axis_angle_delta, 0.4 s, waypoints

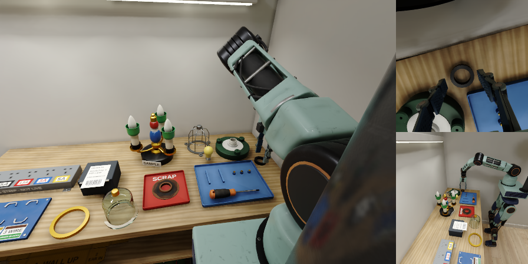R 564 -223 49, 0 0 -100, -100 -2 0, 68. Base. Camera -87 187 580, 85 -13 -51, -14 -99 2

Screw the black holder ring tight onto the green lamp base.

position: 0.0 0.1 -2.6; rotation: -0.48 0.03 0.88 0.3
base: 0.0 0.0 0.0
